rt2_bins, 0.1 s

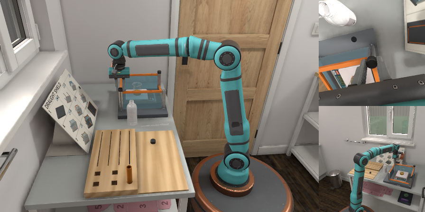R 752 51 962, 0 0 -100, 90 43 0, 24. Base. Camera 154 1159 1572, 27 -82 -50, -95 -33 2

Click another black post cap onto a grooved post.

0 128 128 127 128 128 128 254 128 128 128
